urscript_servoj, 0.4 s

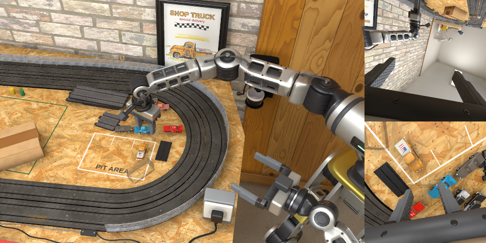R joints 94 65 -109 47 -80 81 -43, 448 -601 64, -3 -3 -100, 41 -91 1, 48. L joints 57 21 -67 121 -154 29 -142, 383 -153 273, 33 -94 0, 94 33 0, 110. Torso joints 370. Camera 832 222 1083, -37 -56 -74, -83 55 0
servoj([1.6378, 1.1341, -1.8970, 0.8218, -1.4027, 1.4210, -0.7552]) # right
rq_move(143) # right
servoj([1.0026, 0.3668, -1.1742, 2.1182, -2.6909, 0.5124, -2.4833]) # left
rq_move(0) # left
set_torso([0.370])

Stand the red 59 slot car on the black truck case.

servoj([1.6419, 1.2821, -1.8851, 0.8363, -1.4049, 1.4159, -0.4071]) # right
servoj([1.0026, 0.3664, -1.1740, 2.1185, -2.6914, 0.5137, -2.4829]) # left
